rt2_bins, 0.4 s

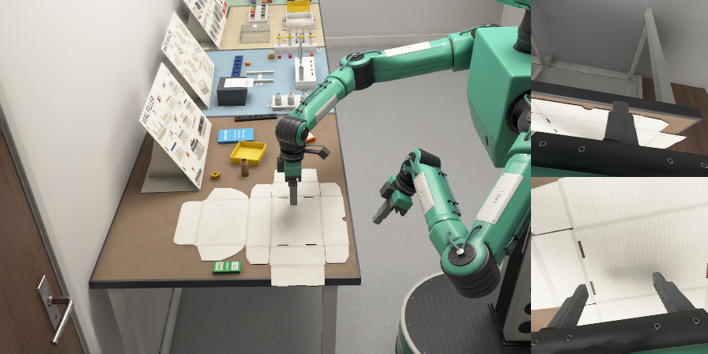R 675 73 73, 0 -1 -100, -1 100 -1, 90. L 439 176 47, 51 1 -86, -2 100 0, 0. Base. Camera 657 1409 1075, 6 -81 -58, -100 -4 -5

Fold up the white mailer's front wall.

0 128 129 94 128 128 128 46 128 128 128 128 128 128 252 128 128 128
